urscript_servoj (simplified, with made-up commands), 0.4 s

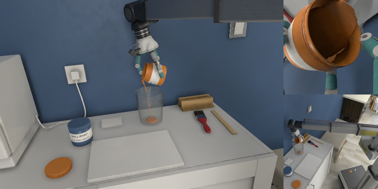R joints -71 258 258 -11 -96 11, 406 862 223, 15 -16 -98, 52 85 -6, 78, tips 0 -72 149, 33 22 150, -24 16 153. Torso joints 823. Camera -285 402 461, 73 56 -38, 58 -81 -8
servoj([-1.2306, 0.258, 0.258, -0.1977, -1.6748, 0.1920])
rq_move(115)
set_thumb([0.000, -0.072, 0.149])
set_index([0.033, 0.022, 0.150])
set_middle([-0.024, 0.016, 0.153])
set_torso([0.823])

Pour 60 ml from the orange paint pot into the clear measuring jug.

servoj([-1.2418, 0.261, 0.261, -0.2369, -1.6986, 0.1979])
rq_move(141)
set_thumb([0.000, -0.056, 0.152])
set_index([0.025, 0.012, 0.148])
set_middle([-0.018, 0.004, 0.150])
set_torso([0.822])
